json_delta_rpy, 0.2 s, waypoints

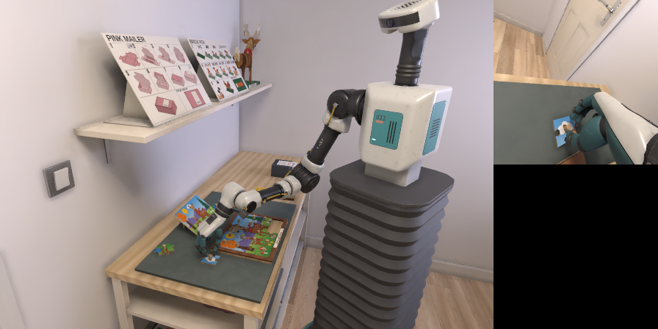R 463 -377 57, 0 0 -100, 99 -17 0, 21, tips 15 29 124, 23 65 126, 6 65 125, -10 40 66, -21 39 59. Base. Camera 971 403 742, -61 -71 -36, -76 65 1

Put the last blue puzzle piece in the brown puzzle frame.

{"arm": {"position": {"x": -1.1, "y": -0.5, "z": -16.1}, "rotation": {"roll": 0.0, "pitch": 0.1, "yaw": 0.0}, "grip": 0.09, "thumb": {"thumb_x": 0.0, "thumb_y": 7.0, "thumb_z": 0.5}, "index": {"index_x": 0.0, "index_y": -8.2, "index_z": 0.1}, "middle": {"middle_x": 0.0, "middle_y": -7.1, "middle_z": 0.6}, "ring": {"ring_x": -0.1, "ring_y": 0.2, "ring_z": -0.4}, "little": {"little_x": 0.3, "little_y": -0.1, "little_z": -0.1}}, "base": {"forward": 0.2, "left": 0.2, "turn_left": 0.1}}
